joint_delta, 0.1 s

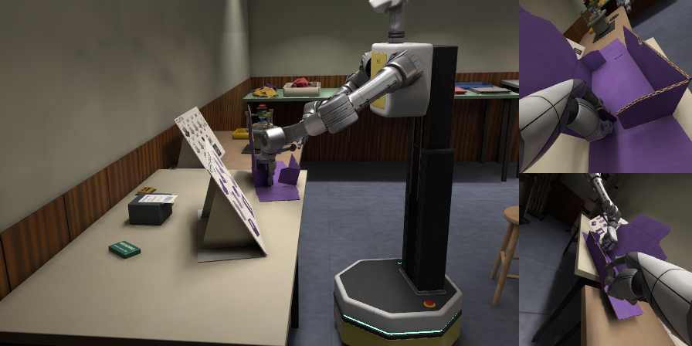R joints -10 73 -28 137 64 -24 -16, 396 -264 848, 17 27 -95, 51 80 31, 0, tips 27 85 102, 31 118 131, 5 43 71, -11 41 63. L joints 58 50 -82 105 73 -34 -10, 581 96 798, 1 0 -100, -24 97 0, 0, tips 17 -40 134, 24 -53 135, 6 -53 133, -11 -52 131. Torso joints 748. Base. Camera 695 1998 1385, -4 -96 -28, -100 5 -3

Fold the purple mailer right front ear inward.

R538436475471425406550500t500500500m500500499r500500500 L493492495484505507488500t504468486i496517491m499506498r500504498 T499 B500500500
